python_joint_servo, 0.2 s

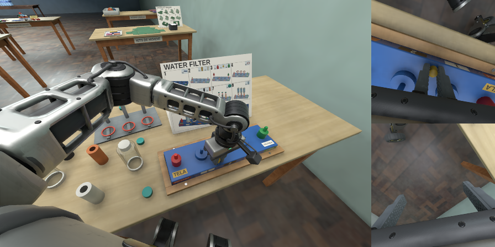R joints 138 90 -119 112 -83 107 -72, 329 -431 227, 1 0 -100, 100 9 1, 110. L joints 85 9 -100 98 -97 80 -49, 364 -32 48, 1 0 -100, -64 76 0, 15. Torso joints 349. Base. Head 15 46. Camera 118 21 463, 67 18 -72, 26 -97 0
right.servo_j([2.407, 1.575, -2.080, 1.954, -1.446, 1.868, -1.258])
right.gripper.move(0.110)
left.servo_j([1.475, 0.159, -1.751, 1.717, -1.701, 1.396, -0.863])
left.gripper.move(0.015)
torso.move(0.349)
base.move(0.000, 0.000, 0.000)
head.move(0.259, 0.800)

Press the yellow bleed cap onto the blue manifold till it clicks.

right.servo_j([2.408, 1.574, -2.079, 1.954, -1.444, 1.870, -1.257])
left.servo_j([1.475, 0.162, -1.751, 1.720, -1.699, 1.397, -0.862])
left.gripper.move(0.000)
head.move(0.258, 0.799)
